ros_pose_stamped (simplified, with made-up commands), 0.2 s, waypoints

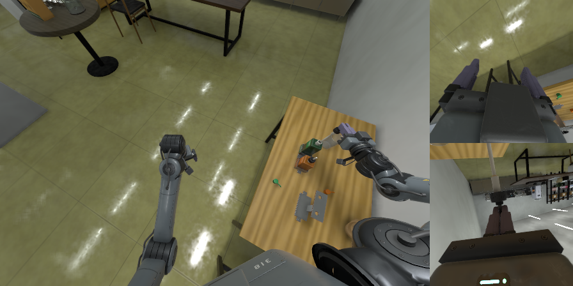R 304 -679 1026, 82 -48 -31, 50 86 -1, 6. L 462 31 908, 0 0 -100, 0 -100 0, 94. Camera 216 -23 1571, 39 -16 -91, -38 -92 0
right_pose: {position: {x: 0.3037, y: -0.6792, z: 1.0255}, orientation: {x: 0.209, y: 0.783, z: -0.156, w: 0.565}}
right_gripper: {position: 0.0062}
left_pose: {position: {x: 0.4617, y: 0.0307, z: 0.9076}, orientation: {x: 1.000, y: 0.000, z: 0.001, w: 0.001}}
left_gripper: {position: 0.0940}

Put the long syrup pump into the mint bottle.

right_pose: {position: {x: 0.3038, y: -0.6791, z: 0.9885}, orientation: {x: 0.210, y: 0.783, z: -0.157, w: 0.564}}
right_gripper: {position: 0.0055}
left_pose: {position: {x: 0.4619, y: 0.0309, z: 0.9078}, orientation: {x: 1.000, y: 0.001, z: 0.001, w: 0.001}}
